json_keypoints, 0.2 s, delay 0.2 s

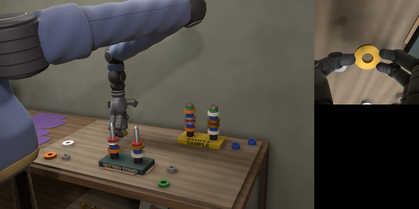R 711 -119 70, -2 0 -100, -98 -20 2, 43, tips 0 -33 158, 15 33 160, -15 31 160. Base. Camera -484 -818 612, 88 38 -29, 38 -92 -5
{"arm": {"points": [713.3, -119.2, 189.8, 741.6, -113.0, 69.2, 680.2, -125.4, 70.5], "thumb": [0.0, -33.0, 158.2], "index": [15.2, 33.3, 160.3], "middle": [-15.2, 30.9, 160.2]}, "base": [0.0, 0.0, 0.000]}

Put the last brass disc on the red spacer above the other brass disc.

{"arm": {"points": [675.2, -157.6, 269.8, 695.6, -153.2, 149.3, 648.7, -162.7, 150.5], "thumb": [0.0, -17.6, 152.3], "index": [15.2, 18.8, 155.3], "middle": [-15.2, 17.9, 155.3]}, "base": [0.0, 0.1, 0.000]}
